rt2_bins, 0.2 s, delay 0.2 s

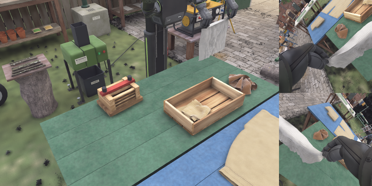R 518 -103 300, -15 -1 -99, 99 3 -15, 0, tips 13 43 101, 18 47 106, 3 42 104, -11 39 102, -23 40 92. L 518 135 301, -14 1 -99, -99 6 14, 0, tips 13 -41 101, 19 -49 105, 3 -44 104, -11 -41 102, -23 -43 92. Base. Camera 1433 -1239 858, -67 44 -60, 59 81 -6

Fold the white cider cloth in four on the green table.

0 128 128 128 128 128 128 255 128 128 128 128 128 128 128 128 128 128 128 128 128 128 128 128 128 128 128 128 128 255 128 128 128 128 128 128 128 128 128 128 128 128 128 128 128 128 128 128
